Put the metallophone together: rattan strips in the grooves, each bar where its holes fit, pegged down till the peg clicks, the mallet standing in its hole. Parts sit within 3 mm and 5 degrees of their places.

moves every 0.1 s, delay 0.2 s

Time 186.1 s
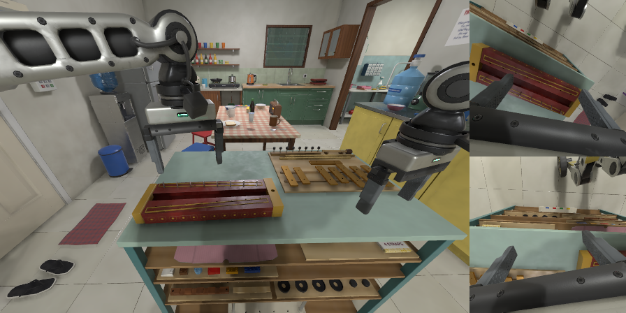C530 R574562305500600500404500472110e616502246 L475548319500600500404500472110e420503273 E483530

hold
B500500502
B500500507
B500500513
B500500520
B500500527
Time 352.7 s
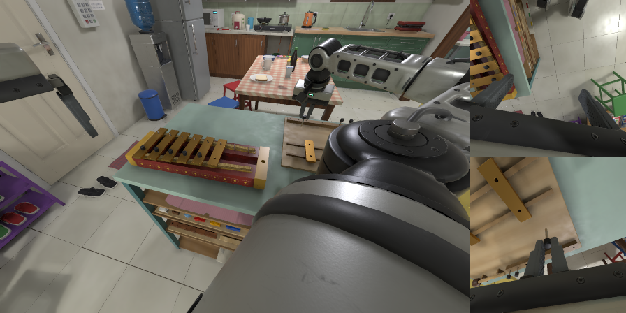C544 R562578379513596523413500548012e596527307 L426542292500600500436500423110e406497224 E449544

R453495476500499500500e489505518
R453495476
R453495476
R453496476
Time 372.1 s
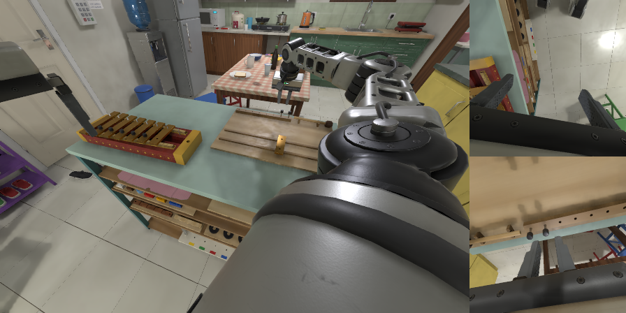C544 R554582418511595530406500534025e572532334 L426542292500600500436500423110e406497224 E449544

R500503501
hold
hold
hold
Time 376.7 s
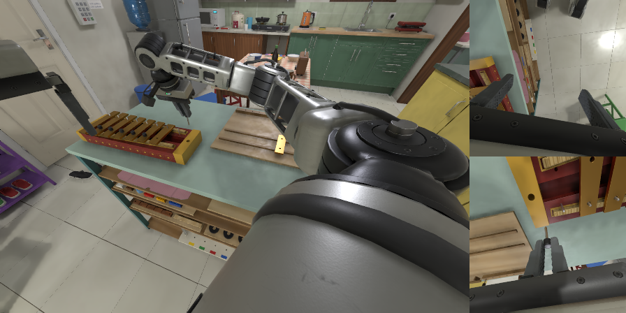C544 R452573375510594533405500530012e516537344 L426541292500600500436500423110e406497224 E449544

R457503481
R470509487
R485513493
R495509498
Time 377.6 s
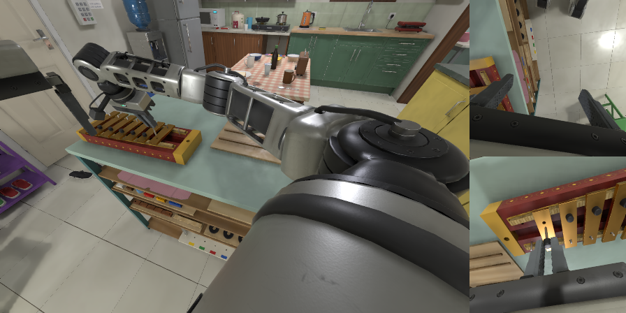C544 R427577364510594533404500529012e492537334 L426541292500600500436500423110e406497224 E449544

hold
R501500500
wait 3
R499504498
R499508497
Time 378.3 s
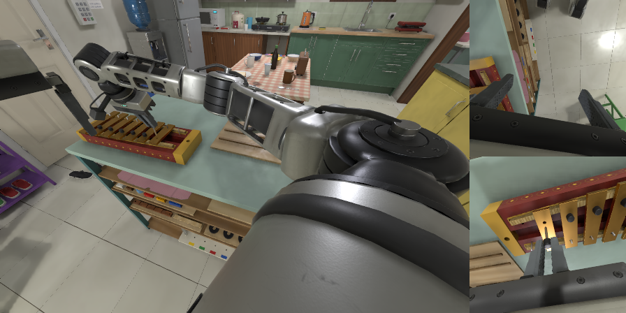C544 R428577364510594533404500529012e492537334 L426541292500600500436500423110e406497224 E449544

R499510497
R500511499
R500512500
R500513500
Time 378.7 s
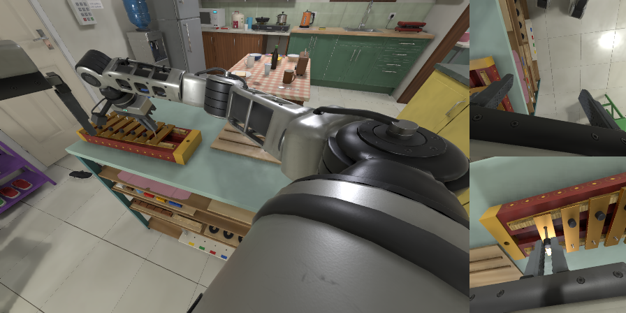C544 R427580363510594533404500529012e492538334 L426541292500600500436500423110e406497224 E449544

R500514500e501503500
R500517500
R500516501
R500518500
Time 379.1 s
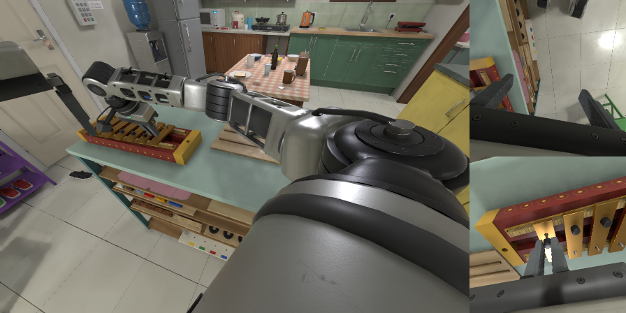C544 R427585363510594533404500530012e492541334 L426542292500600500436500423110e406498224 E449544

R499513501
R499508500
R499505500500499500500
hold
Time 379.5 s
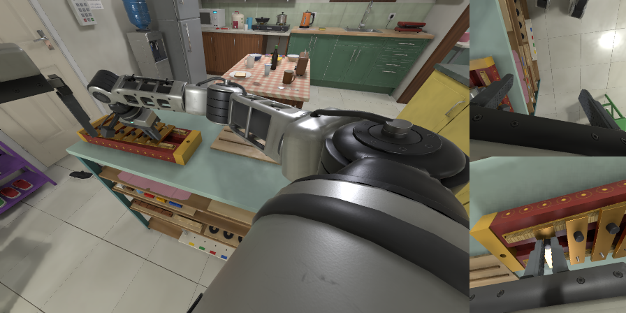C544 R427589363510594533405500530012e493543334 L426542292500600500436500423110e406497224 E449544

R499504500
R499503500
R499501500499500500511
hold
hold
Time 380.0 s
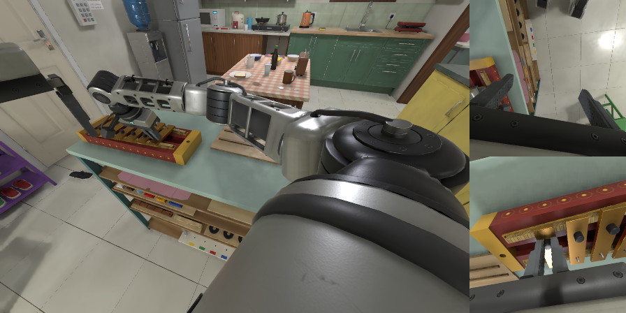C544 R427589363510594533404500529012e493543334 L426542292500600500436500423110e406497224 E449544

hold
R500499500
R501491500
R503483501
R514482501499500501500
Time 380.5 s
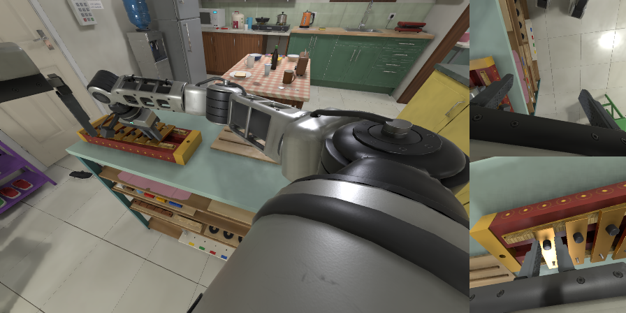C544 R427589363510594533404501529023e493543334 L426542292500600500436500423110e406497224 E449544

R527485501498500501517
R541493502497501501500
R550501502496501501500
R554504502495501501500e555505515
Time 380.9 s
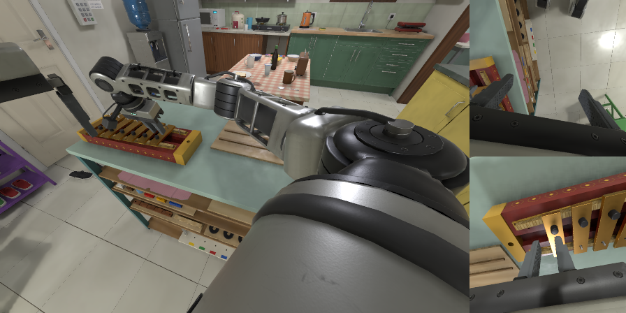C544 R434582363509594531404500529037e499541338 L426542292500600500436500423110e406497224 E449544

R555504502495501501500e556501511
R555504502494500501500e556501506
R555505502494500501500e557499501
R555505503495501501500e557495497
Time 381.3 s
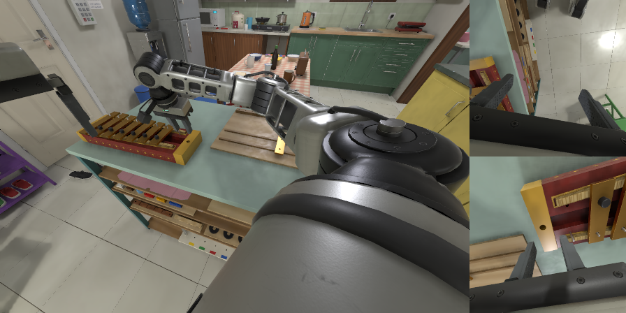C544 R456583364507596526405499530040e523543344 L426542292500600500436500423110e406497224 E449544

R555504503495501501500e555491493
R555504502495501501500
R555504502495501501500
R554504502495501501500
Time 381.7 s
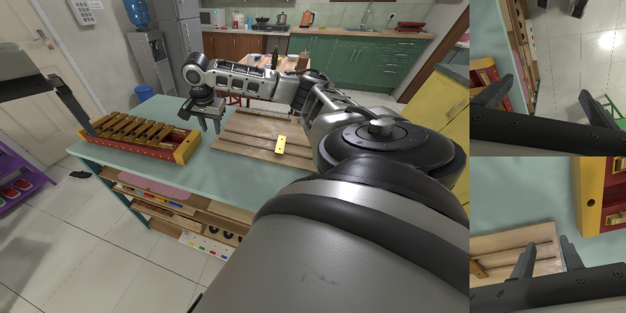C544 R481584365505598518405499531040e548541343 L426542292500600500436500423110e406497224 E449544

R554503502495501501500
R554503503495500501500
R554503503495500501500
R555504502495501501500
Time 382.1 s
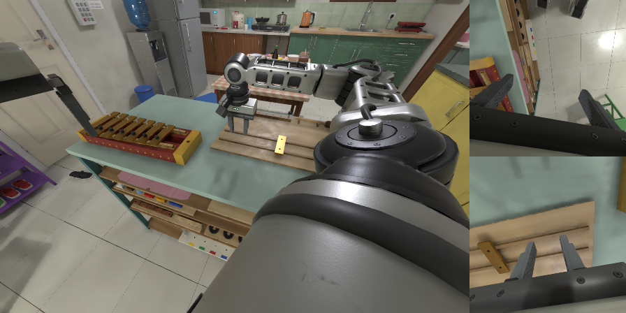C544 R505586366503599511405500532040e571533334 L426542292500600500436500423110e406497224 E449544

R554504502496501501500e528480471
R552507503496501501500e522485474
R546510502496501501500
R531513501497500501500
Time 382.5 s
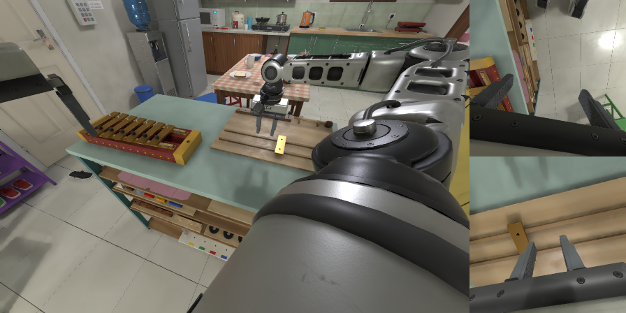C544 R530587367502600504406500533040e586522321 L426542292500600500436500423110e406497224 E449544

R515515501
R506510501
hold
hold
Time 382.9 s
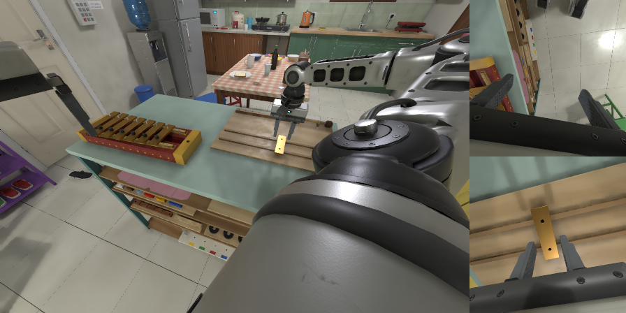C544 R544593368500600500406500533040e590519315 L426542292500600500436500423110e406497224 E449544

hold
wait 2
R499500500
hold
R499500500
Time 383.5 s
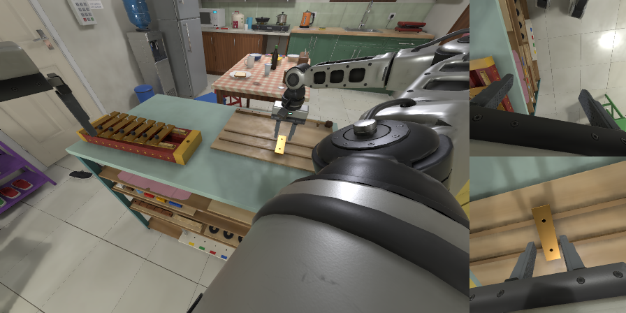C544 R544594368500600500406500533040e590519315 L426542292500600500436500423110e406497224 E449544

hold
hold
R501505500
R501512500
R501518501
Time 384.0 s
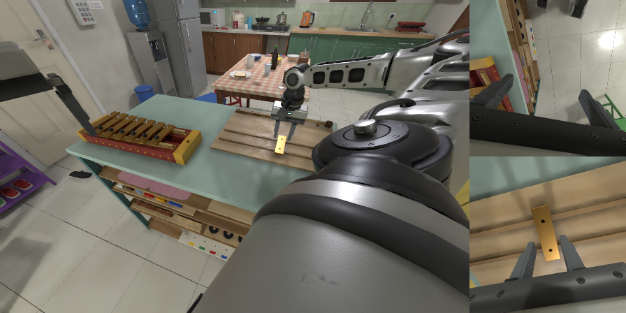C544 R544594368500600500406500533040e590519316 L426542292500600500436500423110e406497224 E449544

R501522501500501500500
R501518500
R500512500500500500500
R500506500
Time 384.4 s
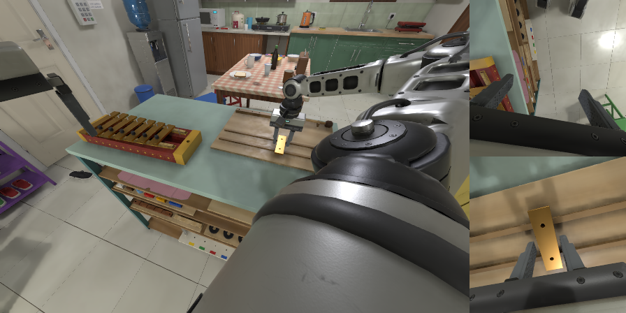C544 R544602368500600500406500534040e589520317 L426542292500600500436500423110e406497224 E449544

hold
hold
R500499500500500500476
hold
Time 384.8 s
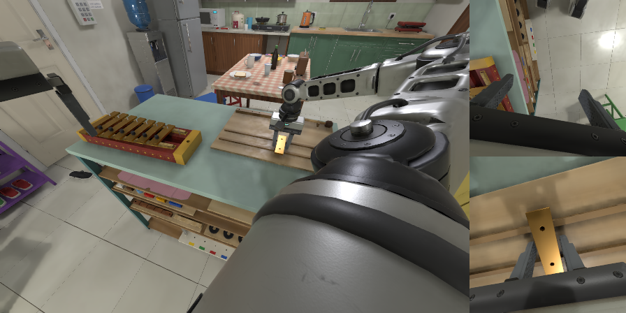C544 R544604368500600500406500534040e588520318 L426542292500600500436500423110e406497224 E449544

R500500500
hold
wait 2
R500492500
R497483500
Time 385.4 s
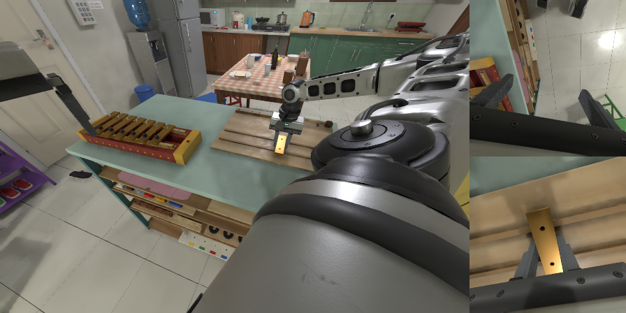C544 R544604368500600500406500534032e588520318 L426542292500600500436500423110e406497224 E449544

R487477500
R475476499
R461482500
R451489500500499500500
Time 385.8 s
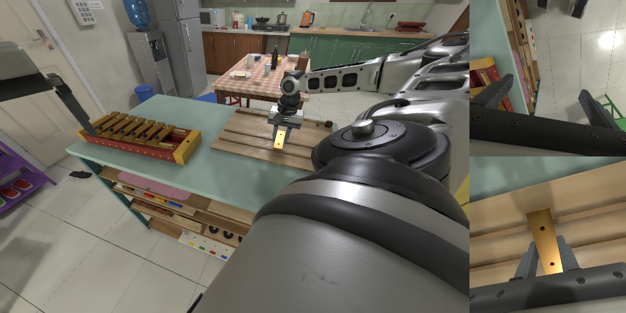C544 R541597368500600500406500534032e588520318 L426542292500600500436500423110e406497224 E449544

R446492499
R446492499
R447492500500499500500
R446492500
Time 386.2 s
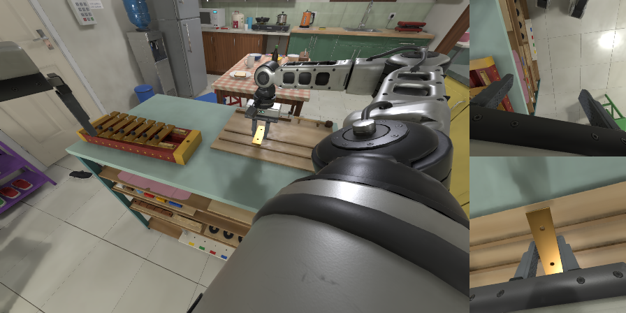C544 R519592367500600500406500533032e580527327 L426542292500600500436500423110e406497224 E449544

R446492499
R446492499e457513519
R447492499500499501500e454511516
R447492499e451510513
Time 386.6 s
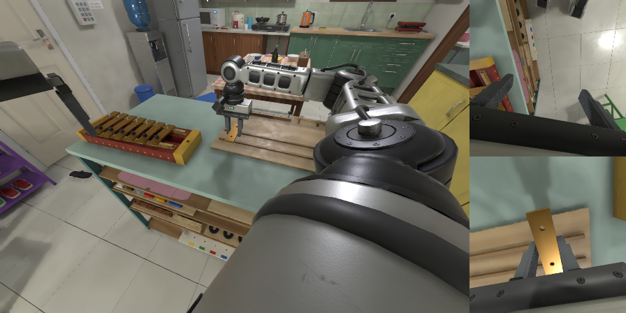C544 R495589367501600500405501532032e563537338 L426542292500600500436500423110e406497224 E449544

R447493499501499500500e448507510
R446492500501499500500e448503506
R446492499
R447492499
